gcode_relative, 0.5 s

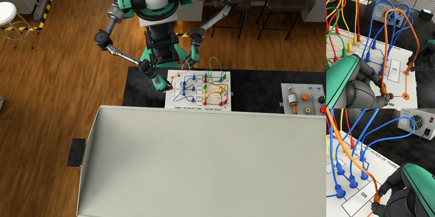R 648 -22 81, -7 53 -84, 99 17 2, 1, tips 15 34 123, 16 56 125, 7 45 63, -10 43 56, -22 42 51. L 536 89 112, 19 -73 -66, -97 -26 1, 2, tips 15 -34 124, 16 -56 125, 7 -45 63, -10 -42 56, -22 -42 51. Base. Camera 1359 -93 1396, -40 0 -92, 18 98 -8

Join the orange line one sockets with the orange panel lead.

T1 G91 G1 X0.5 Y0.1 Z-4.8 A0.0 B0.0 C0.0 S0.0
T2 G91 G1 X0.0 Y0.0 Z0.0 A0.0 B0.0 C0.0 S0.6
